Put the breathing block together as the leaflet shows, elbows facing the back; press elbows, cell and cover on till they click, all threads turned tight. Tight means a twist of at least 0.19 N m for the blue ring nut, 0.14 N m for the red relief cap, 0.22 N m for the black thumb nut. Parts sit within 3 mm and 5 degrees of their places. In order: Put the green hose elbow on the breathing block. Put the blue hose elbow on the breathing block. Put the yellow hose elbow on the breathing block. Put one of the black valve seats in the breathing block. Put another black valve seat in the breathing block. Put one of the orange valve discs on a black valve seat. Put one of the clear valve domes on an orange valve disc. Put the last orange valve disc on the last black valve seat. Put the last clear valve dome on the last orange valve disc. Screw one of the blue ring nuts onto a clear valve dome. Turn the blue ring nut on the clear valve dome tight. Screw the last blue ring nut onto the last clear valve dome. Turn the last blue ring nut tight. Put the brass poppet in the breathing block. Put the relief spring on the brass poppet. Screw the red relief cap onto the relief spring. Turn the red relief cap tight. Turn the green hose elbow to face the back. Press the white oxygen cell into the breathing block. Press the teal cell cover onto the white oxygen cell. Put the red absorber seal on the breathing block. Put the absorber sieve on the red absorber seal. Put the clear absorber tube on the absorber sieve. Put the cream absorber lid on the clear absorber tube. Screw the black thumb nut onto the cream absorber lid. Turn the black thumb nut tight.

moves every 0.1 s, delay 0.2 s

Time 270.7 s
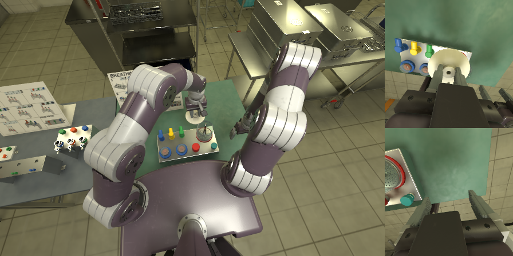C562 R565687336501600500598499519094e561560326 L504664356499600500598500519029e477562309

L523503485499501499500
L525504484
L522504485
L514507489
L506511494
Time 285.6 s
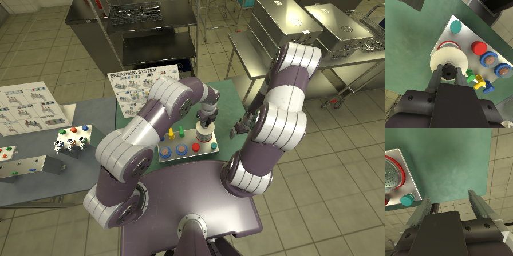C562 R565687337501600500598499519094e561560326 L517674349500600499411499453032e486569308

L498502498501542499500
L498502498501528499500
L498502498501515499500
hold
hold
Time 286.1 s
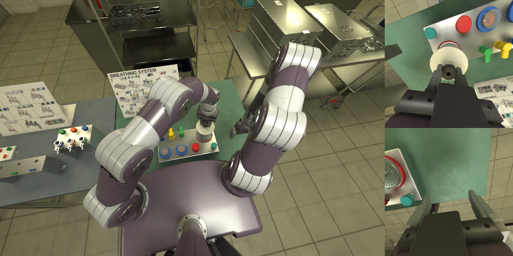C562 R565687337501600500598500519094e561560326 L517674349500600500405500533032e486569308

L499499499500500500500
hold
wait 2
L498500499500500500514
L498501498
L498501498
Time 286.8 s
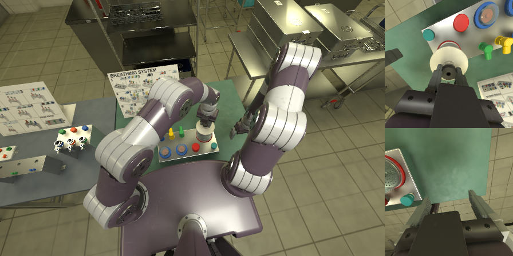C562 R565687337501600500598499519094e561560326 L518674348500600500407500537032e486569307

L499500498500499499500
L499499499500490499500
L499499499500479500500
L499499499500464500500
L499499499500451500500
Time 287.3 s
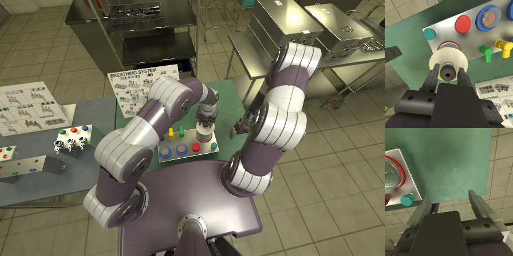C562 R565687336501600500598499519094e561560326 L517675348501600499404501528046e486569307

L499499499500444500500
L499499499500442500500
L499499498500441500500
L499499498499441500500
L500499498499442500500
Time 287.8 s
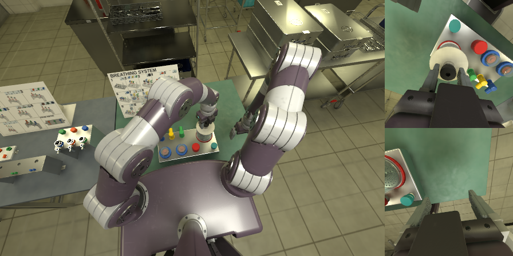C562 R565687336501600500598499519094e561560326 L517675348500600500421500439046e486569307

L500499499500442500500
L499500499500442500500
L499500498500442499500
L499499498500442499500
L499498499499442499500
